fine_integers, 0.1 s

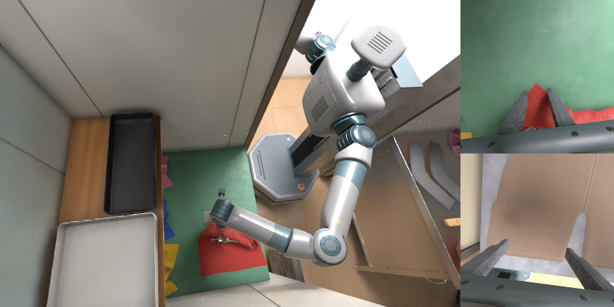R 492 -239 930, 0 0 -100, 0 -100 0, 128. L 615 435 813, 0 0 -100, -100 0 0, 43. Base. Camera 697 551 1850, -16 -38 -91, -98 14 12
49160,-23945,92993,31409,-5,-27,12800,61495,43459,81326,22172,-22249,-9,4333,0,0,0

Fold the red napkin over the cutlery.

49176,-23925,92974,31411,-4,-21,12800,61448,43434,80931,22178,-22240,-23,3732,-1,0,0
